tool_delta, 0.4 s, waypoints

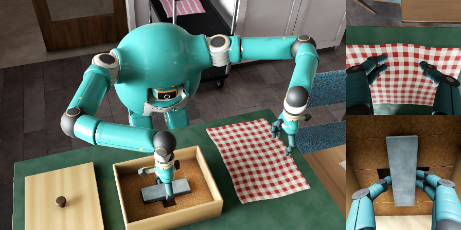R -25 1025 675, 0 100 0, -29 1 96, 46, tips 0 -31 145, 12 32 146, -12 31 146. L 405 1021 873, 0 100 1, 24 1 -97, 69, tips 0 44 145, 12 -43 146, -12 -43 146. Base. Camera 1072, 0 71 71, 100 0 0

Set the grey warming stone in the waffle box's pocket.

R500500509500500501485t500527490i500478494m500478494 L500500500500500500501t500501501i500499501m500499501 B500500500
